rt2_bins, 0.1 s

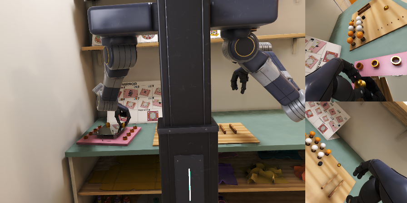R 417 -310 254, 14 4 -99, 96 26 14, 50, tips 15 14 124, 24 79 126, 6 79 125, -10 41 66, -22 39 60. L 575 318 57, 0 0 -100, -33 95 0, 17, tips 18 -29 124, 24 -63 125, 5 -61 125, -9 -41 59, -21 -40 53. Base. Camera -778 53 460, 98 6 -20, 5 -100 -6

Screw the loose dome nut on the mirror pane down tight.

0 128 128 128 128 128 128 122 128 128 128 128 128 128 128 128 128 128 128 128 128 128 128 128 128 128 130 128 154 198 128 129 128 128 127 128 128 126 128 128 128 128 128 128 128 128 128 128
